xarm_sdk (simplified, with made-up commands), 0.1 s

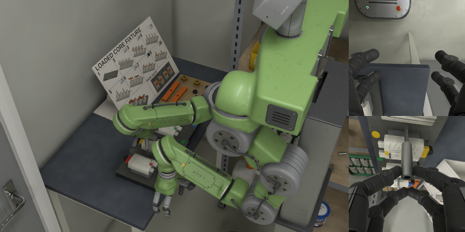R 459 8 167, 9 -56 -82, 98 17 -1, 12, tips 19 -13 146, 18 15 146, -18 7 146, -18 -4 146. L 276 198 102, -1 0 -100, 0 100 0, 80, tips 19 48 146, 18 -48 146, -18 -48 146, -18 48 147. Base. Camera -150 957 1355, 33 -63 -70, -89 -45 -2
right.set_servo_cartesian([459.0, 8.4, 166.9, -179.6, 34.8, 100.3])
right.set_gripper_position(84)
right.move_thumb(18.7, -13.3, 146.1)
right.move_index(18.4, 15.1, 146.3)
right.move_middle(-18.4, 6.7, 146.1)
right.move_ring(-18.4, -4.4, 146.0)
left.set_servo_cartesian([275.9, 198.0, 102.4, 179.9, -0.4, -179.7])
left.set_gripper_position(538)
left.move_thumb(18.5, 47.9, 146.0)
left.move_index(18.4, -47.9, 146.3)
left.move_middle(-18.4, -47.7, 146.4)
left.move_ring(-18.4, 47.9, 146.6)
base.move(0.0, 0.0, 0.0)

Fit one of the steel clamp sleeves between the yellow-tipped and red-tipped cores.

right.set_servo_cartesian([459.3, 8.7, 154.3, -179.6, 34.8, 100.3])
right.set_gripper_position(0)
right.move_thumb(18.7, -4.9, 142.4)
right.move_index(18.4, 1.8, 141.4)
right.move_middle(-18.4, -6.2, 139.7)
right.move_ring(-18.4, 8.6, 139.6)
left.set_servo_cartesian([275.8, 198.0, 102.5, 179.8, -0.3, -179.7])
left.set_gripper_position(541)
left.move_thumb(18.5, 48.2, 146.0)
left.move_index(18.4, -48.7, 146.3)
left.move_middle(-18.4, -48.5, 146.3)
left.move_ring(-18.4, 48.2, 146.6)
base.move(0.2, 0.0, 0.0)
